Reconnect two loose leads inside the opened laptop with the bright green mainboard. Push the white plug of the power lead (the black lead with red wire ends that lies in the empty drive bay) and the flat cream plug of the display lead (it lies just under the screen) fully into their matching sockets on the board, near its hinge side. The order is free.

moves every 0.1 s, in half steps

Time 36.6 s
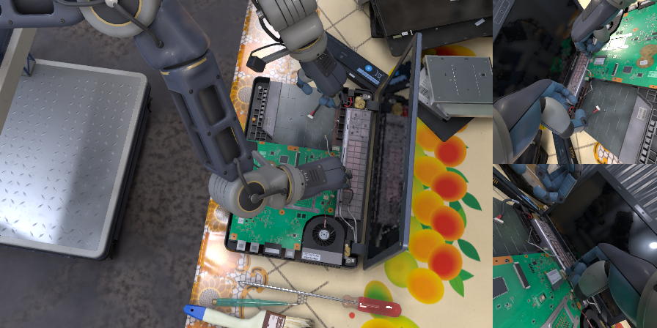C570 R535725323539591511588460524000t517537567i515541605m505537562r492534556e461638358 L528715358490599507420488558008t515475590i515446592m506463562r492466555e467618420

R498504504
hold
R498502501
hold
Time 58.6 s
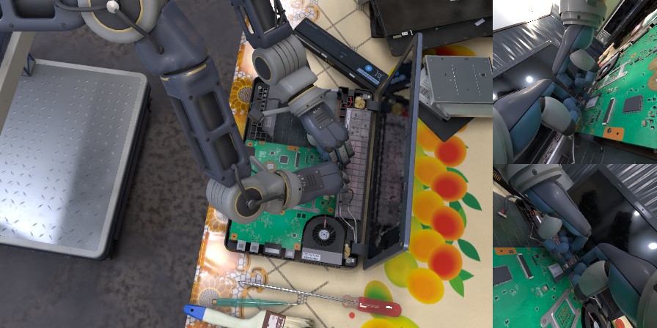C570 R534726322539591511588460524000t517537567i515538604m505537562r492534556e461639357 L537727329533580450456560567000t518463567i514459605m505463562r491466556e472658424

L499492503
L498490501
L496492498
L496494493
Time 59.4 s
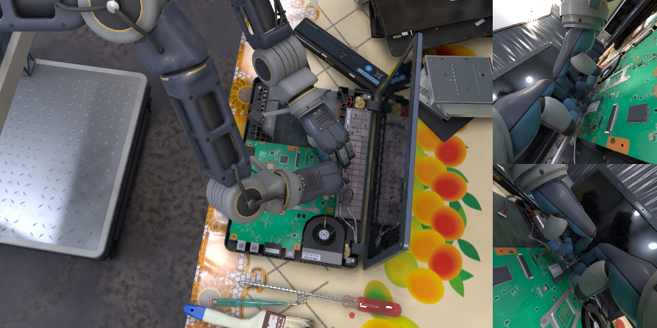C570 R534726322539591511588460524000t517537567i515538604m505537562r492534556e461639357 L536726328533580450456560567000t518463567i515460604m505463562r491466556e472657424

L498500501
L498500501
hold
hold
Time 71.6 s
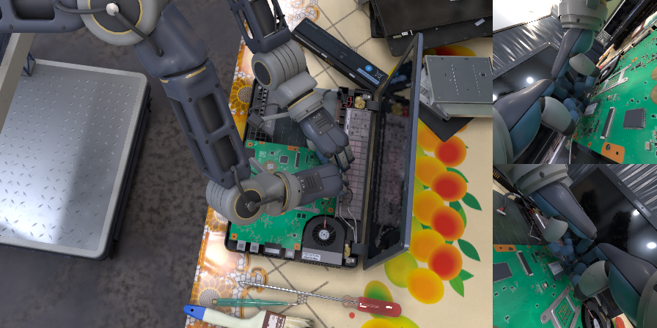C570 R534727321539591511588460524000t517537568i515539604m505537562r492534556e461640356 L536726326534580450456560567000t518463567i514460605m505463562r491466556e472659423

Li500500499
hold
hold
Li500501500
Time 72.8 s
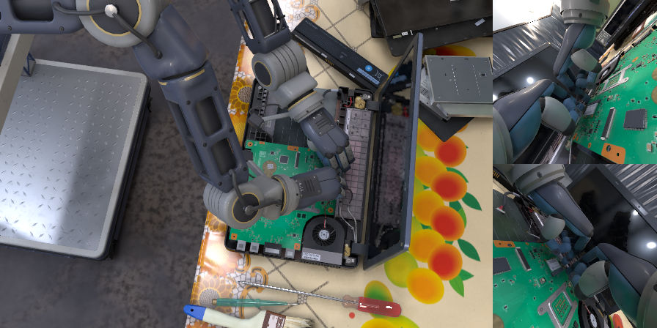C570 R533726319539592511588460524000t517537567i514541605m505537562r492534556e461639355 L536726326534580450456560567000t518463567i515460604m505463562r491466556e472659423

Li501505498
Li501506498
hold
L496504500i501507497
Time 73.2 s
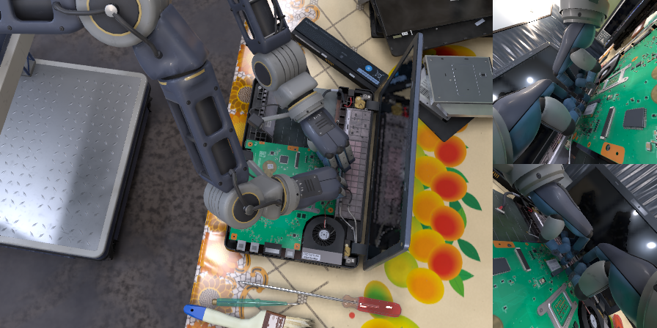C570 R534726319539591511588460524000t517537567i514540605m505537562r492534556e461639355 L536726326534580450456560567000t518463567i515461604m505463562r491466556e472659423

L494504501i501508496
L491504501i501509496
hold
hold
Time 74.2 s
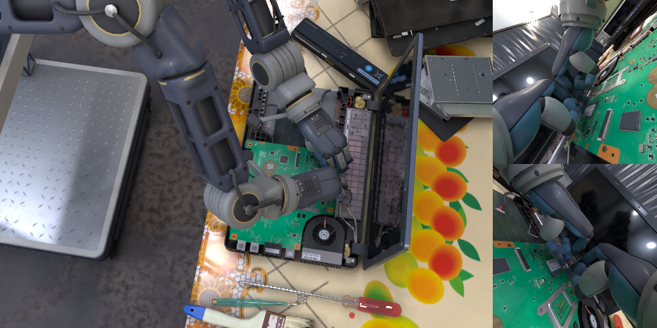C570 R534726319539591511588460524000t517537567i514540605m505537562r492534556e461639355 L535726326534580450456560567000t518463567i515464603m505463562r491466556e472658423

R499494503
R503492505
R505494509
R507498508
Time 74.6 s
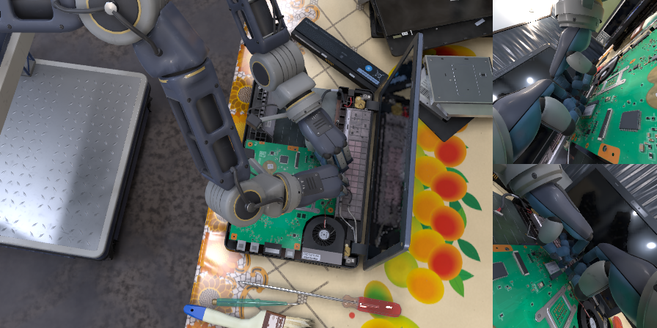C570 R534726320539591511588460524000t517537567i514540605m505537562r492534556e461639356 L535726326534580450456560567000t518463567i515464603m505463562r491466556e472658423

R503500505
R501502502
R498502501
R498502501
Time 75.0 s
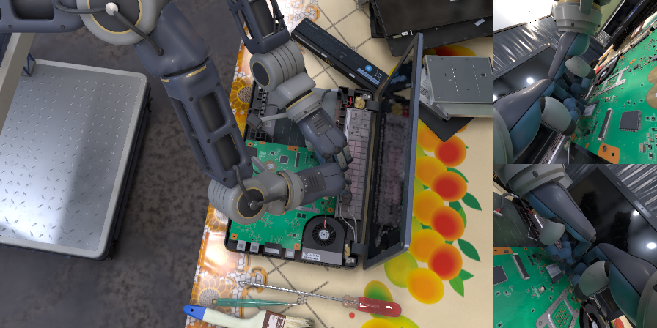C570 R535726321539591511588460524000t517537567i514540605m505537562r492534556e461639356 L535726326534580450456560567000t518463567i515464603m505463562r491466556e472658423

hold
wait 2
L497502502
L498500504i501507497
L499498503
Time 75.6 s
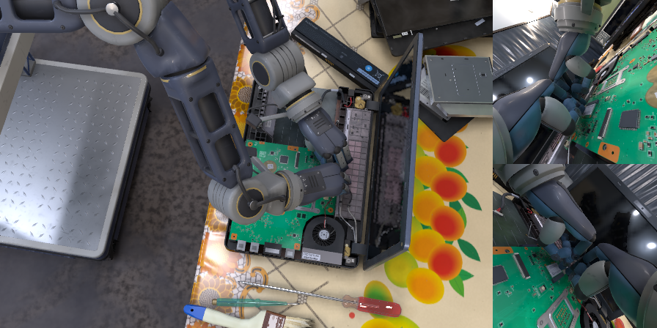C570 R535726321539591511588460524000t517537567i514540605m505537562r492534556e461639356 L535726326533580450456560567000t518463567i516465603m505463562r491466556e472658423

L498494501
L497490502i501505497
L497486507i499502498
L497482514500498500500i499500500
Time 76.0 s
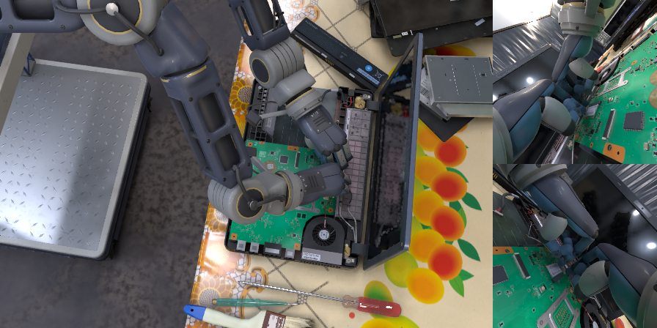C570 R535726321539591511588460524000t517537567i514540605m505537562r492534556e461639356 L535725327533580450456560567000t518463567i516468601m505463562r491466556e472657423

L493474527500494500500i499495502
L489470539501490502500i499495503
Ri500499500 L490474541501488502500
L490482534501490502500i499497501
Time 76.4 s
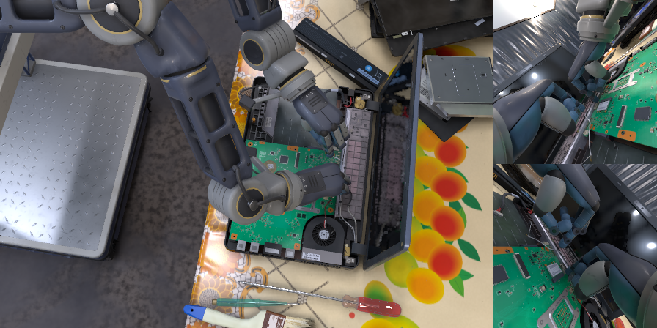C570 R535726321539591511588460524000t517537567i514540605m505537562r492534556e461639356 L534720335536581453451559564000t518463567i515463604m505463562r491466556e473647428

L494488520i499497501
hold
hold
L497498499
L497498502
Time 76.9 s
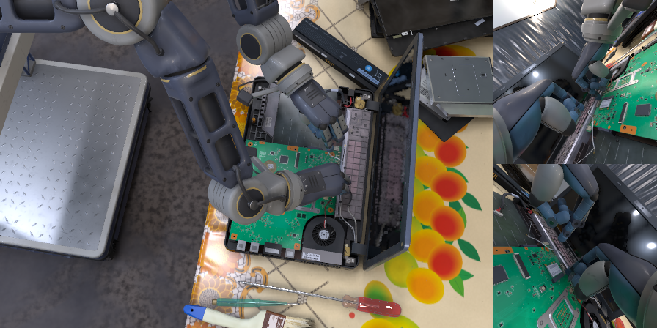C570 R535726321539591511588460524000t517537567i514540604m505537562r492534556e461639356 L533719336536581454450559563000t518463567i514460604m505463562r491466556e473644429

R498496501 L493494511500496500500
R499494503 L488490523501494502500
R501496509 L483484538504492502500
R502496511i500501500 L479480550505488504500
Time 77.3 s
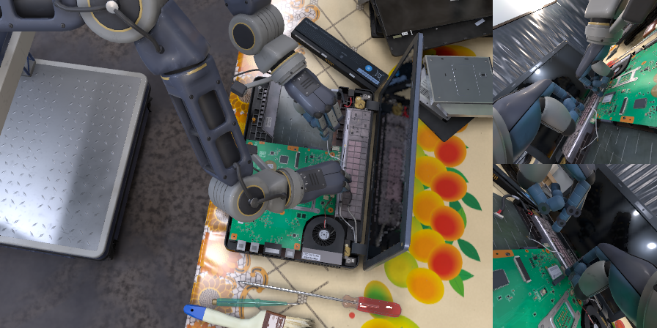C570 R535726322539592511588460524000t517537567i515539604m505537562r492534556e461639357 L531717343538582457446557562000t518463567i514460604m505463562r491466556e472639431

R501498509 L475478555505486504500
R499502505 L475480555505488504500
R499504503i500501501 L480484545505490504500
R498504501i500501500 L485488530504494502500
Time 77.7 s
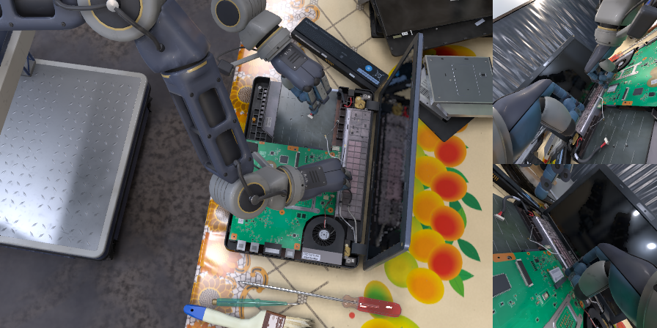C570 R536726323539591511588459524000t517537568i515538604m505537562r492534556e461639357 L526713353538584463439554559000t518463567i514460604m505463562r491466556e470628435

R498506501 L491494517501496502500
Ri499502501
L499498498500500500500
L499496498
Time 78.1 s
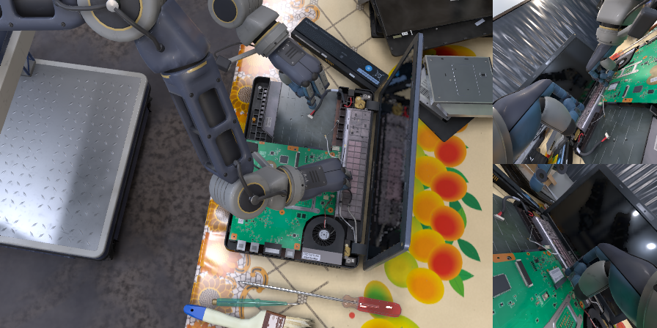C570 R536726323539591511588459524000t517537567i515538604m505537562r492534556e461639357 L526713354538585463438553558000t518463567i514460604m505463562r491466556e470626436

hold
R498508501i499504501 L498498501
hold
hold
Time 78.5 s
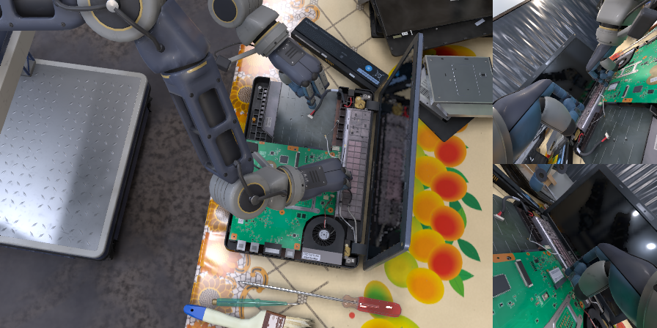C570 R536726323539591511588459524000t517537567i515538604m505537562r492534556e461639357 L526713354538585463439553558000t518463567i514460604m505463562r491466556e470626436

Ri499503501
Ri499504502 L500498500
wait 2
Ri499503501
Ri499504501
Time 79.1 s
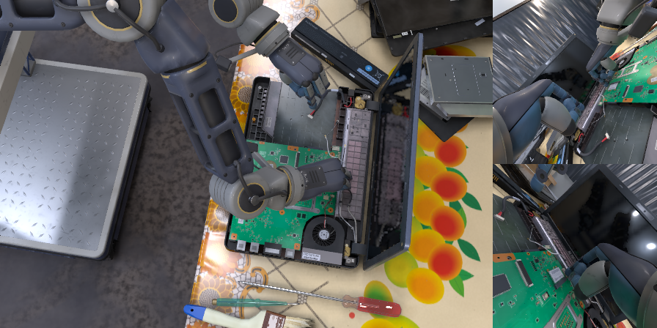C570 R536726323539591511588459524000t517537567i515538604m505537562r492534556e461639357 L526713354538585463439553558000t518463567i514460604m505463562r491466556e470626436

Ri499505501 Lt500500502i500497501
Ri499504501 Lt499502515i498485503
Ri499506502 Lt497516532i498468503
Ri499507502 Lt496536534i499459499
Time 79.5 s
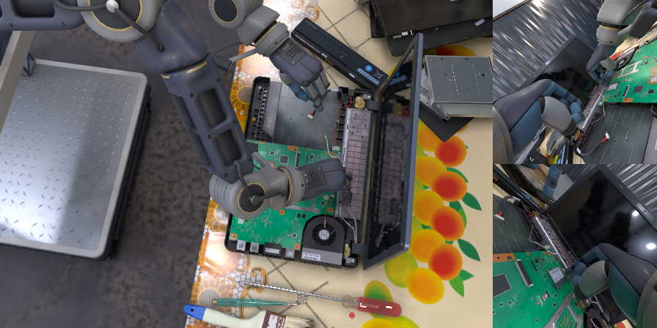C570 R536726323539591511588459524000t517537567i515539604m505537562r492534556e461639357 L526713354538585463439553558006t516469590i512439608m505463562r491466556e470626436

Ri499505502 Lt496544521i500465496
Ri499506502 Lt498532507
Ri499504502 Lt499517499
Ri499503501 Lt500507498
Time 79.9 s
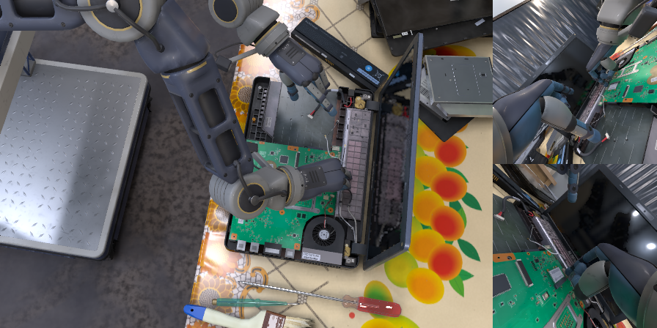C570 R536726323539591511588459524000t517537567i515539604m505537562r492534556e461639357 L526713354538585463439553558058t513508604i513411604m505463562r491466556e470626436

Ri499502501
R498508501i500501500
hold
Ri500501500
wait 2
Ri500499500
hold
Ri500497499
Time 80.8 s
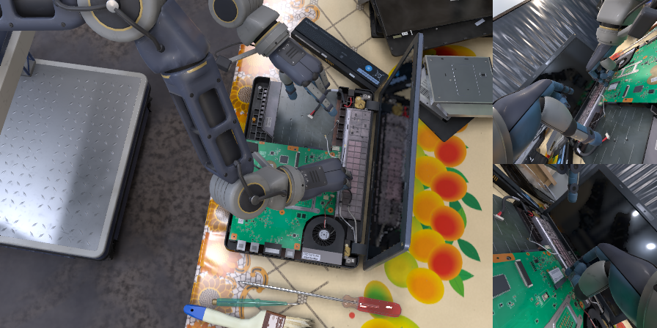C570 R536726323539591511588459524000t517537567i515538603m505537562r492534556e461639357 L526713354538585463439553558061t513510603i513411604m505463562r491466556e470626436

hold
Ri501496498
Ri501496498
Ri501495498
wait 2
Ri501494497
hold
Ri501493497
hold
Ri501493497
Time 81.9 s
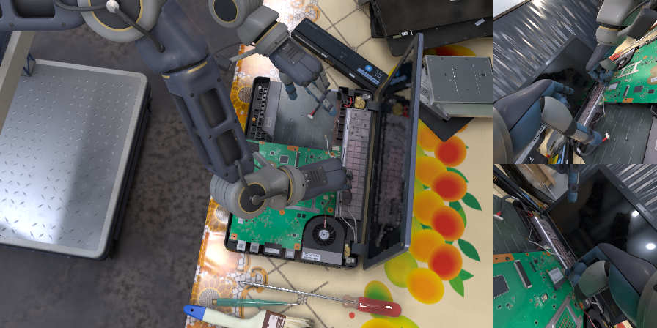C570 R536726323540591511588459523000t517537567i516536603m505537562r492534556e461639357 L526713354538585463439553558061t513510603i513411604m505463562r491466556e470626436

Ri501494497
Ri501496497
Ri500496498
Ri500497498
hold
Ri501496498
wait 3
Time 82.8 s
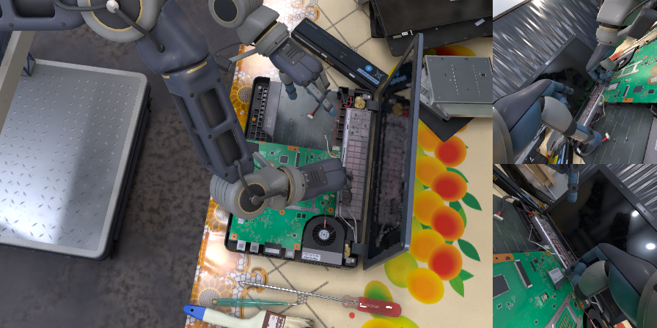C570 R536726323540591511588459523000t517537567i516537603m505537562r492534556e461639357 L526713354538585463439553558061t513510603i513411604m505463562r491466556e470626436

Ri501494497
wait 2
Ri501493497
Ri501492496
hold
Ri500490495
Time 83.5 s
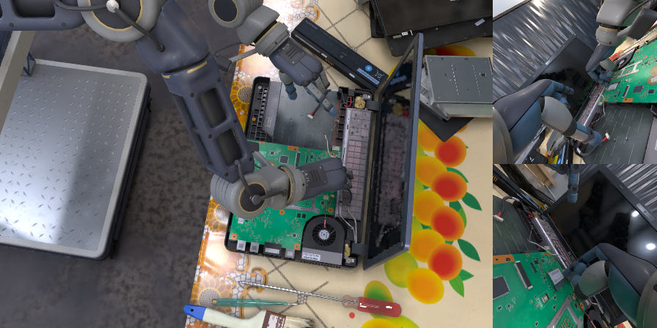C570 R536726324540591511588459524000t517537567i516534602m505537562r492534556e461639357 L526713354538585463439553558061t513510603i513411604m505463562r491466556e470626436

R493508497498500501500
Re502514503
Ri503492496
Ri502494496
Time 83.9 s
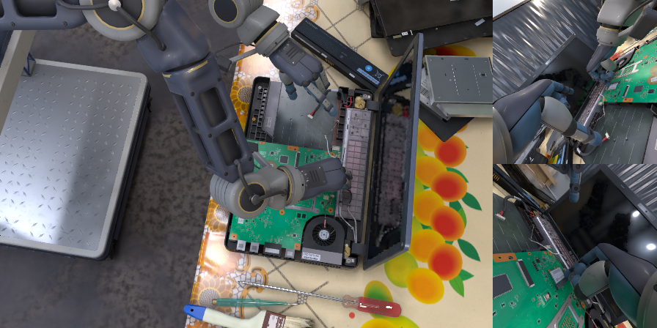C570 R536727324539591511588459524000t517536568i516531601m505537562r492534556e461640358 L526713354538585463439553558061t513510603i513411604m505463562r491466556e470626436

hold
Ri502495497
Ri501497498
Ri501498499
hold
Ri500499500
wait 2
Ri500499499
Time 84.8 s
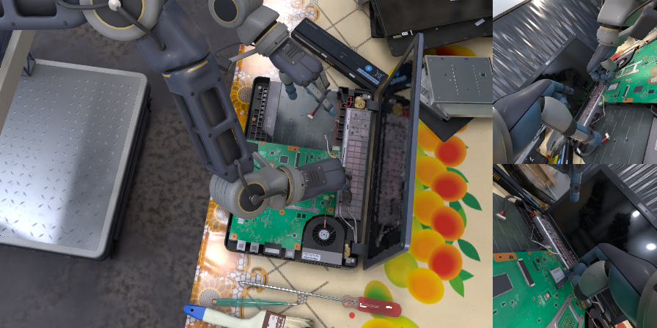C570 R536727323539591511588459524000t517536568i516533602m505537562r492534556e461640358 L526713354538585463439553558061t513510603i513411604m505463562r491466556e470626436

Ri500500499
hold
Ri499500500
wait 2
Ri500499500
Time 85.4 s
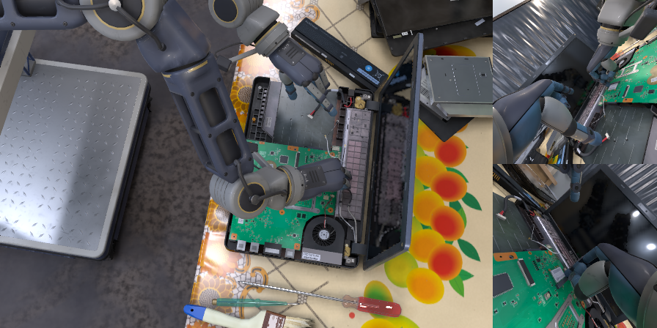C570 R536727323539591511588459524000t517537567i516533602m505537562r492534556e461640358 L526713354538585463439553558061t513510603i513411604m505463562r491466556e470626436

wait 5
Ri499500500
Ri499501500
hold
Ri499502501
Ri498503501
hold
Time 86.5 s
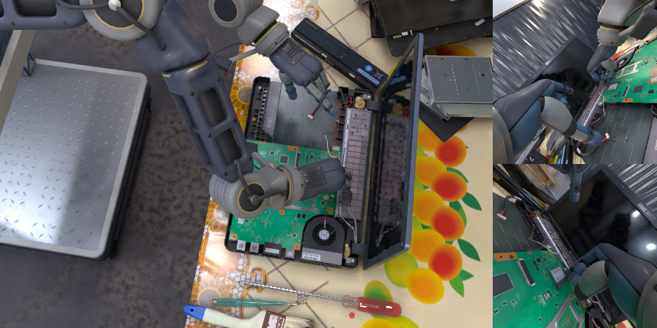C570 R536727323539591511588459524000t517537567i516534602m505537562r492534556e461640358 L526713354538585463439553558061t513510603i513411604m505463562r491466556e470626436

hold
Ri498504501
hold
Ri498503501
Ri498503502
hold
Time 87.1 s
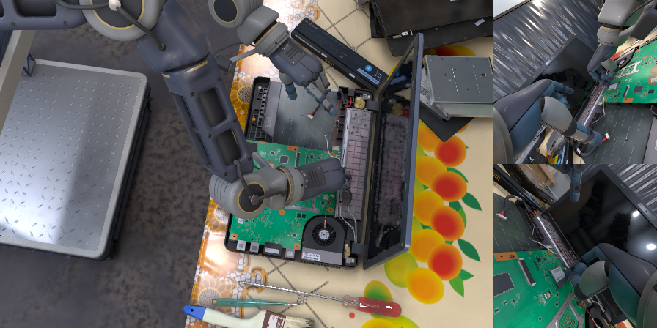C570 R536727323539591511588459524000t517537567i516534602m505537562r492534556e461640358 L526713354538585463439553558061t513510603i513411604m505463562r491466556e470626436

Ri499502501
Ri499502501
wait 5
Ri498503501
hold
Ri498504501
hold
hold
hold
hold
Ri498503502
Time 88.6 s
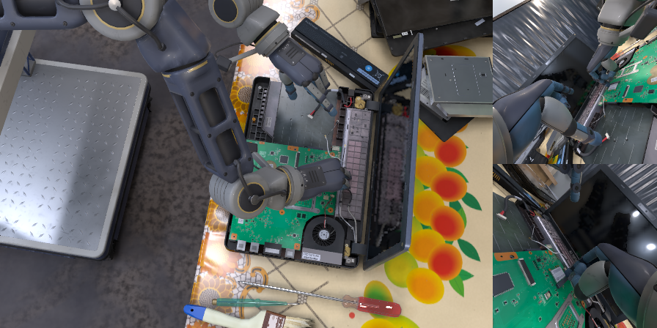C570 R536727323539591511588459524000t517537567i516534601m505537562r492534556e461640358 L526713354538585463439553558061t513510603i513411604m505463562r491466556e470626436

Ri499502501
Ri499501501
L498500501t500493501i500508500
L498502501501500502500t500487498i500517492
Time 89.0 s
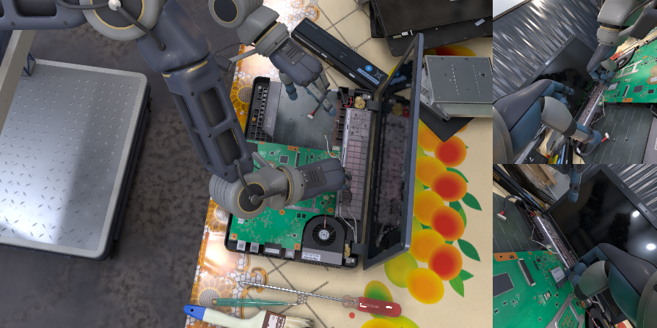C570 R536727323539591511588459524000t517537567i516534602m505537562r492534556e461640358 L526713354538585463438553558055t513507604i513416604m505463562r491466556e470626436

R499500498 L498504501502498503500t500484490i500517488
R499498498 L500504500505498504500t499486487i500512488
R497494499 L501506502505500504500t500490490i501509494
R497492499 L502506503505500504500t500490495i501510498
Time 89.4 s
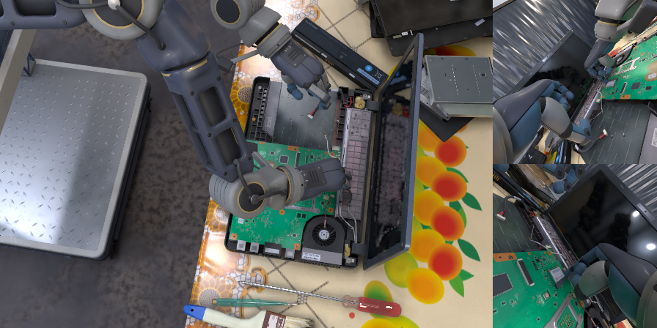C570 R535726323539591511588460524000t517537567i515535602m505537562r492534556e461640358 L526715355536587466436549559028t513490592i513434592m505463562r491466556e470625435

R498488501500498500500i499502501 L499508503505498504500t501489498i501512500
R497484502501494497500i499504502 L498506501505498504500t502487499i501508500
R494482501503486493500i499504502 L499506503506498506500i501505500
R494484501505476492500 L502506503506498506500i501503500
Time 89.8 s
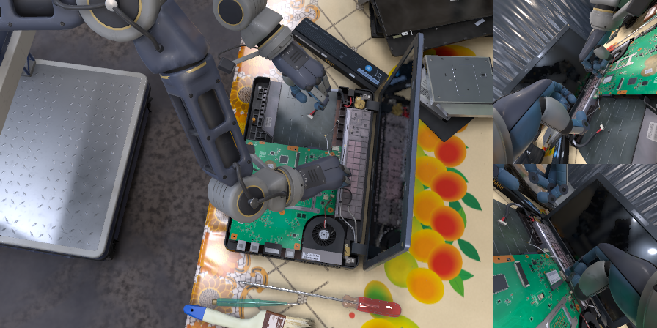C570 R535724324541590515585457530000t517537567i515539604m505537562r492534556e461638357 L527717355533590470434544560010t515477591i515444592m505463562r491466556e469624433

R494484501507470491500 L501508502503498505500t500499500i500501500
R495482503505468490500 L499508503503498505500t499505500i500505499m500500499r500500499
R494482501507466489500i500501500 L499508503506498506500t500499500i500501500m500500501
R494484501507466489500 L501508502506500506500t500500499i500502499m500500499
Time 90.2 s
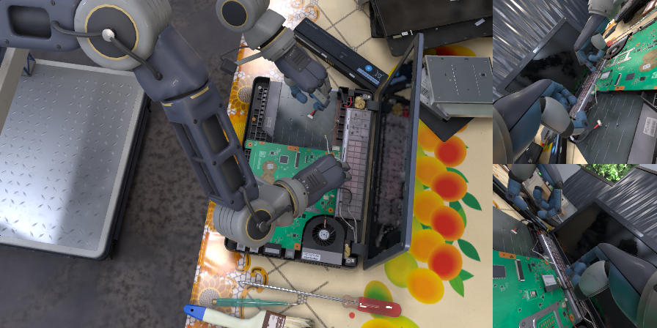C570 R534720324542586529572449547000t517537567i515540604m505537562r492534556e461642348 L527719356529592474431540561009t514477591i515447591m505464562r491466555e469624430

R494486501505470490500 L501508502505500504500t500499500i500499500m500500501
R495488503504476491500 L499508503505498504500t500500499i500501499
R495490503503484493500 L499506503505498504500t500499500i500499500
R497494502 L501506502506498506500
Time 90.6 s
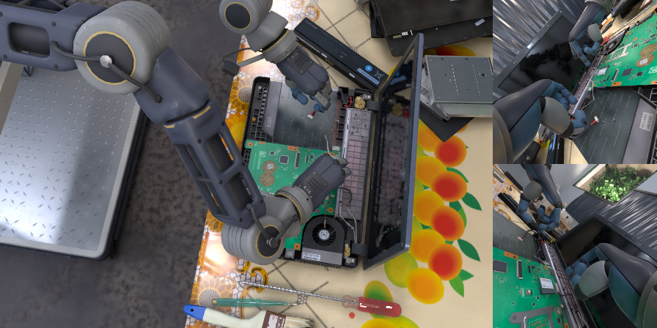C570 R533718325541583537562444556000t517537567i515540604m505537562r492534556e460646342 L527721357526594477429535562008t514476590i515447591m505464563r491466555e469623428

L501506502504498507500i500499501
L501508502503498505500
L500508504505498504500
L499508503506498506500
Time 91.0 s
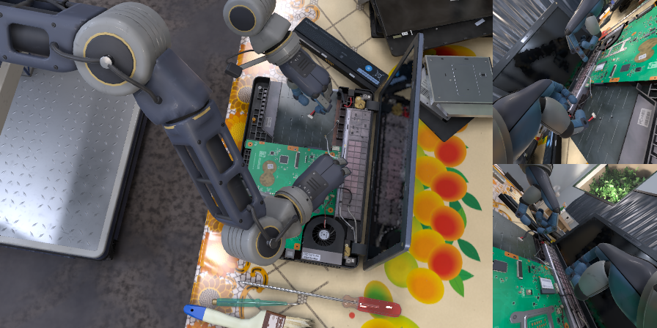C570 R533718325541583537562444555000t517537567i515540604m505537562r492534556e460646342 L528723357523595481427530562008t514475590i515446592m505464563r491466555e469623425

L501506502506500506500
L501506502505500504500
L502508503507498508500
L504514502510498513500
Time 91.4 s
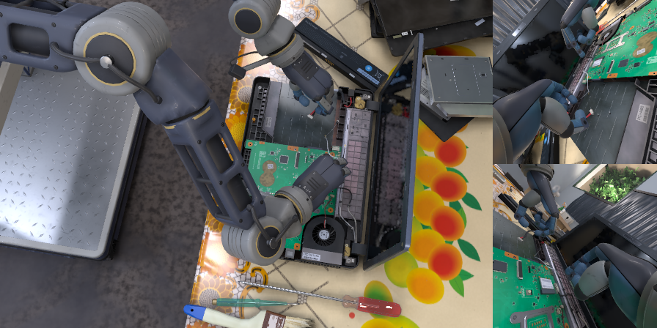C570 R533718325541583537562444555000t517537567i515540604m505537562r492534556e460646342 L528725358517597485425523562008t514475590i515446592m505464563r491466555e469623422

L505518504515498517500
L507522503517500520500
L505522501517500520500
L503522501510500513500
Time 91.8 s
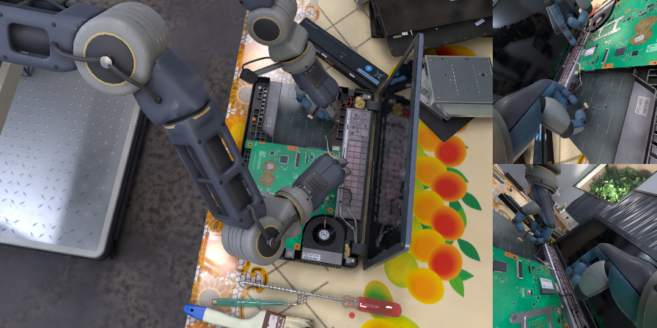C570 R534718325541583537562444555000t517537567i515540604m505537562r492534556e460646342 L529731358504600497423505564008t514475590i515446592m505464563r491466555e468623413

L500518500505500504500
L499514503
L498506501
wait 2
L498502501
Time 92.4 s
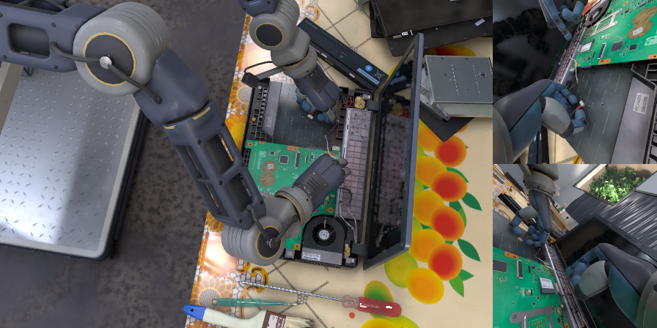C570 R533718325541583537562444555000t517537567i515540604m505537562r492534556e460646342 L529733358503600498423504564008t514475590i515446592m505464563r491466555e469625411

Lt500495500i500505500
hold
hold
Li500505500
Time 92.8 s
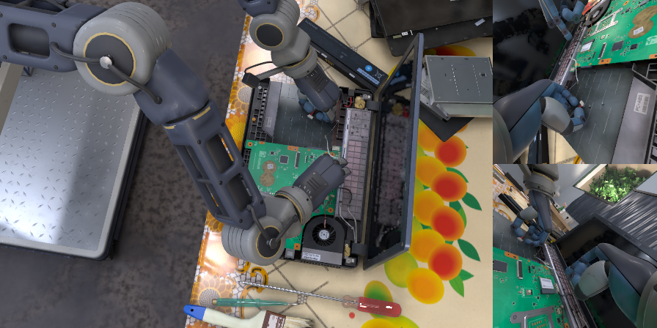C570 R534718325541583537562444555000t517537567i515540604m505537562r492534556e460646342 L530733358503600498423504564002t514471590i515450591m505464563r491466555e469626411

hold
Lt500498500i500505500
Lt500497500i500504500
Li500504500
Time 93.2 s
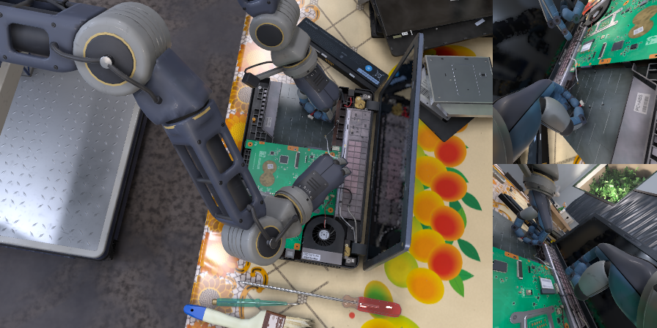C570 R533718325541583537562444555000t517537567i515540604m505537562r492534556e460646342 L530733358503600498423504564000t514469590i516455591m505464563r491466555e469626411

Lt500497500
Lt500499499i500501499m500500499
Lt501496498i501504498m500500498r500500498
L496498500m500500497
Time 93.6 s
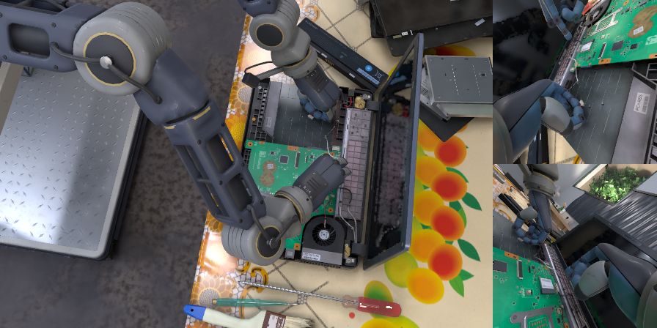C570 R534718325541583537562444555000t517537567i515540604m505537562r492534556e460646342 L530733359503600498423504564000t515468590i516455591m505463561r491466554e469626411

L496494500r500500497
L497488499m500500497
L500482500r500499498
L504476495m500500498
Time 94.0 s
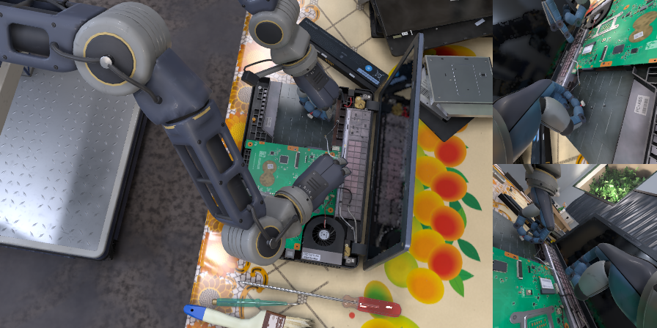C570 R533718325541583537562444555000t517537567i515540604m505537562r492534556e460646342 L529731358503600498423504564000t515468590i516456592m505463558r491466552e468624411

L507474491
L507476489m500500498r500500498
L504484491
L501490495
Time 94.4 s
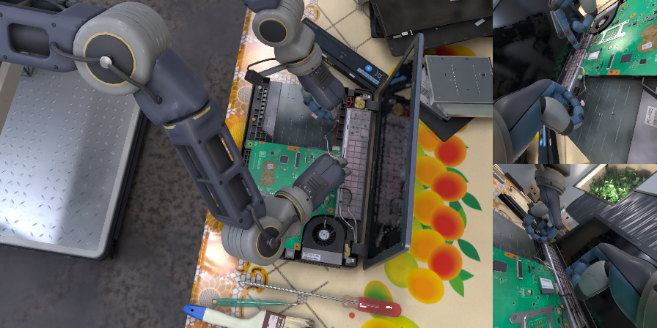C570 R534718325541583537562444555000t517537567i515540604m505537562r492534556e460646342 L531727356503600498423504564000t515468590i516456592m505463556r491465550e467622410

hold
hold
hold
R498498501502496499500 L504496491497490495500
R499498503505492497500 L509496480494480490500
